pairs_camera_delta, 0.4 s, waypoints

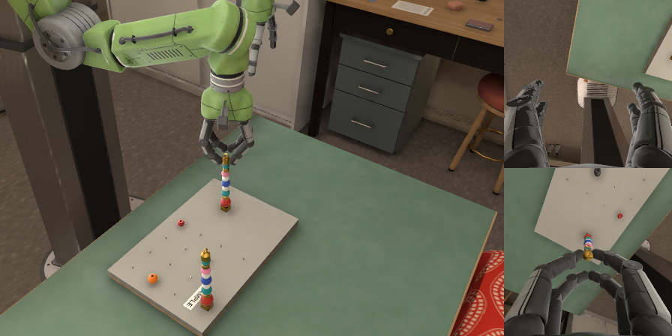R -49 -30 936, -4 77 64, -100 -5 0, 9, tips 18 -12 147, 18 13 147, -18 7 144, -18 -6 144. L 8 -262 1112, -4 77 64, -34 59 -73, 126, tips 18 74 147, 18 -74 147, -18 -74 147, -18 74 147. Base. Camera 726, 4 -77 -63

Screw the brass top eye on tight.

R: position x=+14 y=+5 z=-6 rotation rx=-2.1 ry=+42.5 rz=+35.1 grip=-9 thumb thumb_x=+0 thumb_y=+9 thumb_z=-4 index index_x=+0 index_y=-14 index_z=-6 middle middle_x=+0 middle_y=-4 middle_z=-2 ring ring_x=+0 ring_y=+4 ring_z=-2 | L: position x=+0 y=+0 z=+0 | base forward=+0 left=+0 turn_left=+0.0
